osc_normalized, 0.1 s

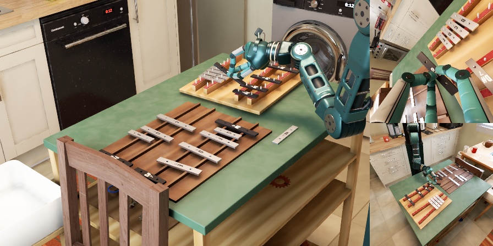R 598 94 128, 66 46 -59, -40 -45 -80, 6, tips 0 3 146, 17 10 153, -10 6 153. Base. Camera -758 879 802, 80 -36 -48, -43 -90 -5

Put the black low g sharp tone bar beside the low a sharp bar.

[0.043, -0.163, -0.022, -0.060, 0.085, -0.011, 1.00, 0.000, -0.032, 0.016, 0.040, 0.025, 0.025, -0.041, 0.022, 0.031, 0.000, 0.000, 0.000]
